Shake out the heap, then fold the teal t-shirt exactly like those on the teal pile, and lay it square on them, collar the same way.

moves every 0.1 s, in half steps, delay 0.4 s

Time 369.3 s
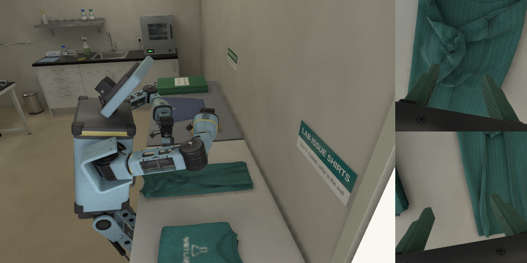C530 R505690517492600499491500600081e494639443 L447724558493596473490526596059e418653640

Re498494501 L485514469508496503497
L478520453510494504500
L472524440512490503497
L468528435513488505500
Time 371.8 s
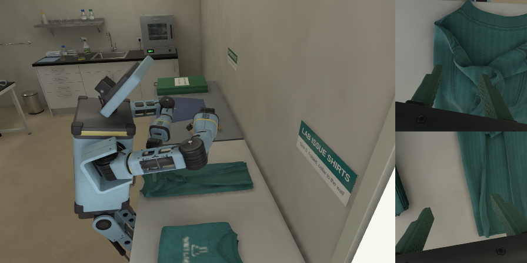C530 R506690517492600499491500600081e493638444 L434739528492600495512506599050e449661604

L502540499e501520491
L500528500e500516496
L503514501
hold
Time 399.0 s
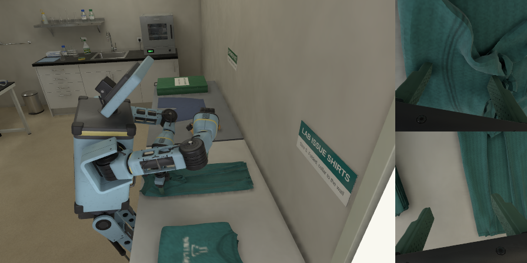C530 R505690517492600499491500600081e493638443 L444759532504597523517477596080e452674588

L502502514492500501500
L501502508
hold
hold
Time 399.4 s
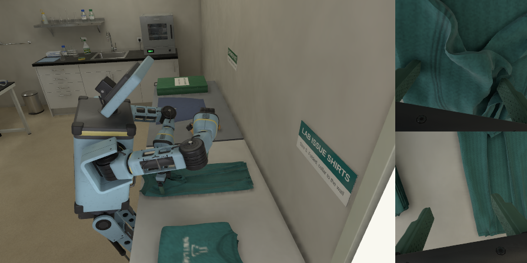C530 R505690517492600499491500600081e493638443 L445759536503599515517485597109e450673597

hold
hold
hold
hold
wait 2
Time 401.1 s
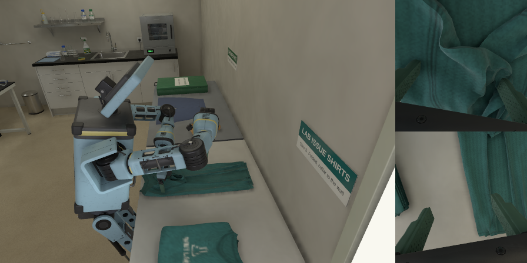C530 R506690517492600499491500600081e493638443 L445759538501600508517492598109e447672604

L500492522484500503500
L501494523486500502500
L501494523486500502500
L502494521488500503500
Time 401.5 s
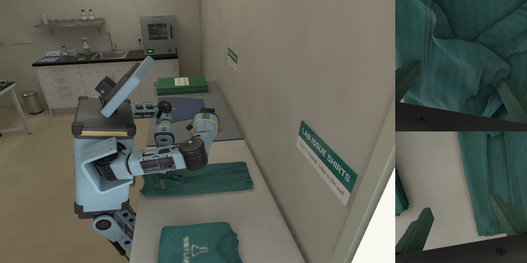C530 R505690517492600499491500600081e493638443 L445757540498599490517510598108e440671616

L501496517492500501500
L501498513494500501500
L500498511496500502500
hold
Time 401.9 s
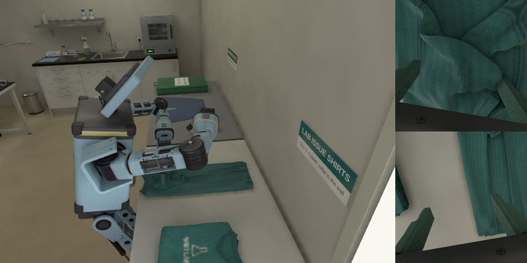C530 R506690517492600499491500600081e493638443 L445756545496597478517522596109e433670626

hold
hold
L500484504
L499464507
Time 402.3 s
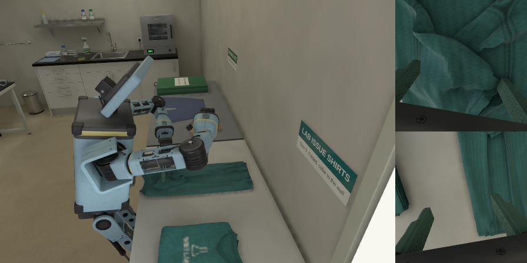C530 R505690517492600499491500600081e493638443 L445755548495596473517528595109e429669630

L500442511
L500428515501498502500e488448518
L497422519506494508500e492442512
L494424518510488513500e496446506
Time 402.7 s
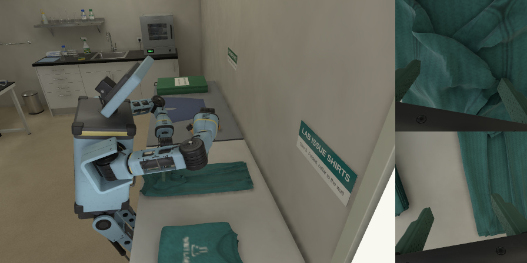C530 R506690517492600499491500600081e493638443 L446754549495596473517527595109e428668631

L493432518512484517500e500452500
L492442517512484519500e504458498
L494460511511488515500
L497474508507494510500
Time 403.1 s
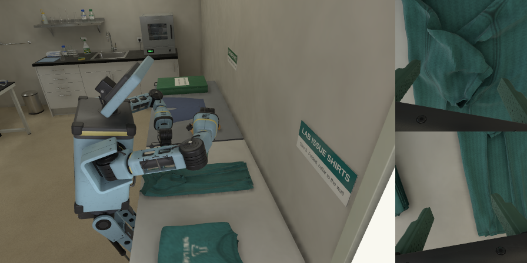C530 R505690517492600499491500600081e493638443 L445739552493597475514526595109e426657634

hold
L500498500501498502500
hold
L500500500
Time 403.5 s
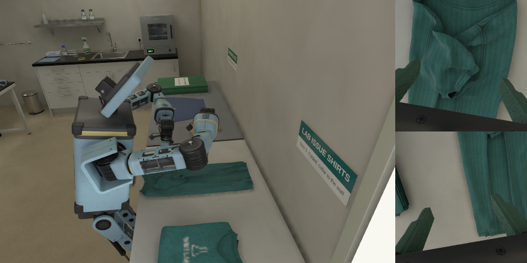C530 R505690517492600499491500600081e494638444 L444726556485597482501518598109e426648634

hold
B500503497
B501509491
B502517485
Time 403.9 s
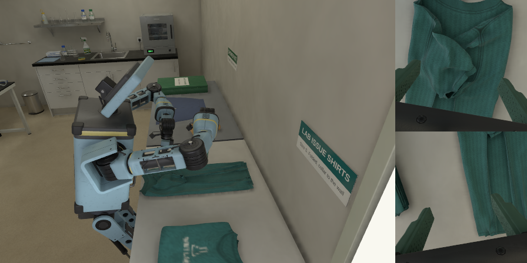C530 R506690517492600499491500600081e494638443 L444724556482597483499517598109e426648634

B503523480
B504527475
B505530471
B505533470
B505533470
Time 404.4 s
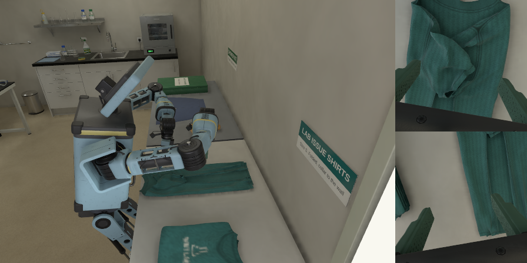C530 R505690517492600500494500600081e491638444 L444724558482597484501517599109e429647637

B504532470
B504530472
B504526475
B503521480
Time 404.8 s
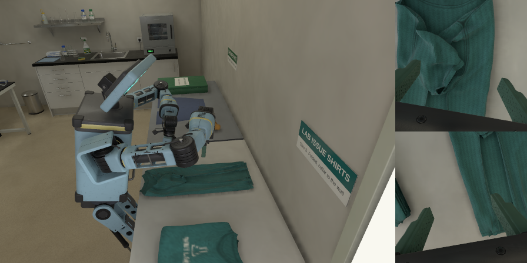C530 R504690521492600500502500600081e484638449 L446724566481597485509517598109e438647646

B502515486
B501509492
hold
hold
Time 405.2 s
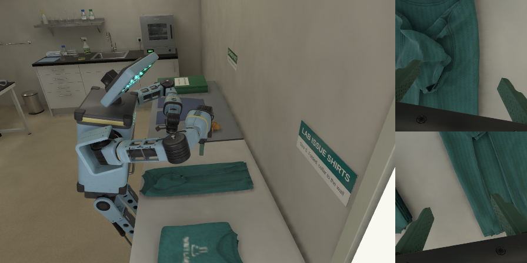C530 R502690525492600501511500599081e476638454 L449724575479597486518517597109e447648654

hold
hold
hold
R501500502500498500500 L505498502502492499500
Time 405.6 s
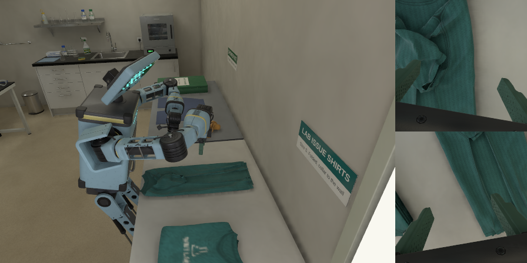C530 R502690526492600501514500599081e474638456 L450724577479597487521517596109e451648657

R504502500500496500497 L512494502503484497496
R506504499499494498500 L518492501507478495500
R506506499499492498500 L523490503508472494495
R509506501501492497500 L528490503508468494500
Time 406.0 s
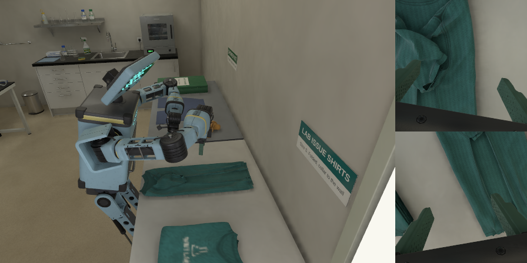C530 R502690525492600501514500599081e474638456 L450724577479597487521517596109e451648657

R511506500500492496500 L528490503508466494497
R511506500498492496500 L528492503508466494500
R509508501499492498497 L528492503508466494500
R511510500500492496497 L528492505507468495500e503482492
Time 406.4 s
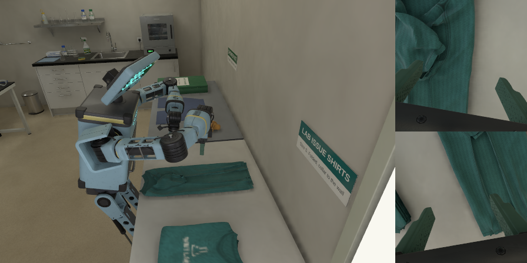C530 R503691525492600500509500600078e474639457 L454723577484598489505512599103e451646657

R511510500500492496500 L530492505506468493495
R511510500500492496500 L530494505506466493500
R513510501500494496500 L530494505507466495500
R513510501500492496500 L530494505505468496500
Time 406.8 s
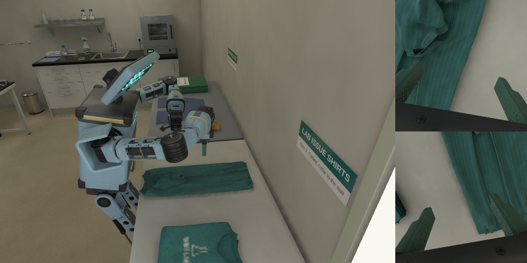C530 R505692526495600500503500600075e474639457 L460721578491599492479506598100e451643655

R515510500500492496500 L530494505504468494495
R515512500500492496500 L531496506504466494500
R515512500502492495497 L533496506504466494497
R515512500502494495500 L533496506502466495500
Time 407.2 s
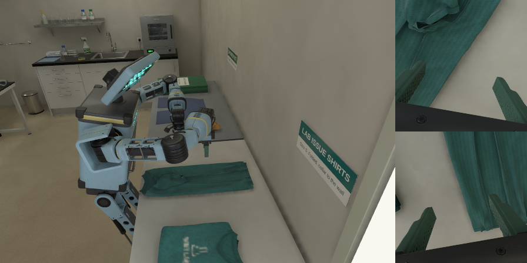C530 R508694525499600500497500600075e475641458 L467719579497600496455503589095e452640654

R515512500500494496500 L533496506500466496500
R515514500500492496500 L535498505500466496500e503492492
R516514502502492495500 L535498505498466496495
R518514501501494493500 L535498505498466496500
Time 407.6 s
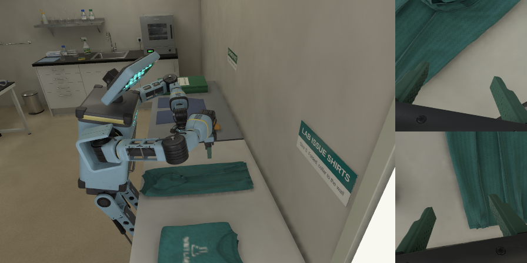C530 R511697526502600500491500600072e475642458 L474718581502600499434503575087e453640652

R517514499501494493497 L534500503497466497497
R518514501502492495500 L536498502496466495500
R518514501502492495500 L535498505494468496500
R518514501501494493500 L535500505494468496500
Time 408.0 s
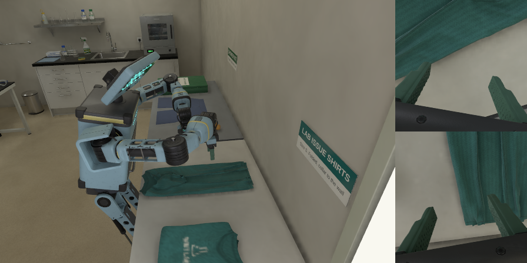C530 R515700526506600501486499599072e475644458 L482718582506600500417505555082e453639651

R520514500501494493500 L536502504493466494495
R520516500501494493500 L536504504491466493500
R520518500502494495496 L536504504491468493500
R520518500502494495500 L536502504491468495500e502500499
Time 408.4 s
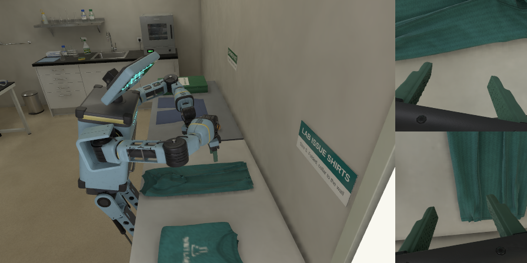C530 R519703526510599503480499598069e475646458 L489718582509600499405509531079e454640651

R520518502503496492500e499504498 L536504504491468493495
R522520501503496492500 L537504506492468492500
R524516501503494492500 L539504505492468492500
R522524501503494492500 L539508505491468493500
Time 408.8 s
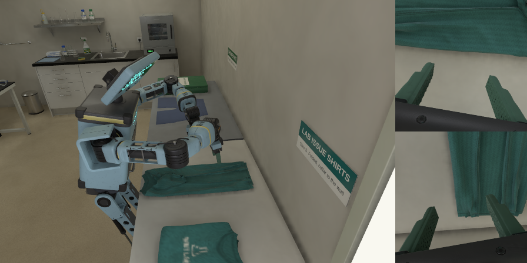C530 R523707526515599505476499597065e475648458 L497718583514599496401514505074e454642651

R524522501505494491497 L542508506490468491495
R526522500505494491500 L544506505488468492500
R526522500505494491500 L544508505488468492497
R527524502503494492500 L546510506489468494500
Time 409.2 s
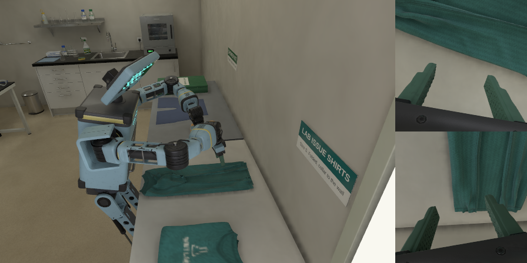C530 R528711526520598507472499596065e476650458 L506719584520598494404518480069e455642650

R530524500502494490497 L548510506489468494500
R531528502504492490500 L551512507488468492500
R533530501504492490500 L554514505488470492500
R535530500504492490500 L557520506485472491500
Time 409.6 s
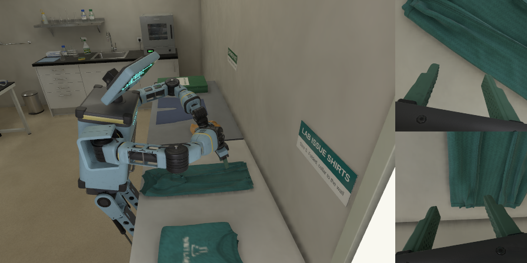C530 R533716526526596512468497595062e475653457 L515721586528596491413521455061e455646650

R537532500504492490500 L559526505481472491497
R539532499504492490500e501518508 L560532507481472491500
R540532498504490490497e500518511 L561536506480474489500
R540534498504490490500e501524513 L563538506477476488500
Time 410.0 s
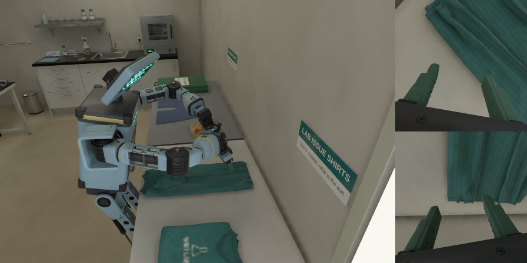C530 R540722526532593515462498593059e476658458 L526724587534593490428520434061e457650647

R539536501504492490500 L565538505477476488500
R537534500504492490500 L559540505480478489500
R534526499504492490500 L552532504483482490497
R525520498503494492500 L540526502485488491497
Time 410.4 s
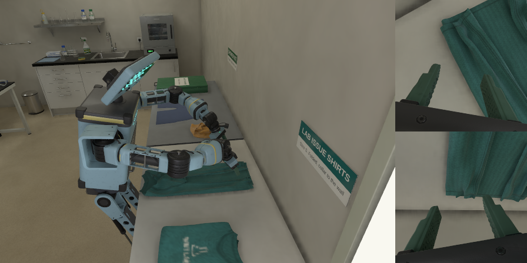C530 R549729525538590520456499590057e476663461 L540731588543589485445513418058e459658643

R517518499502496495500 L529518501489492494500
R511508500 L516508502494494496500
hold
hold
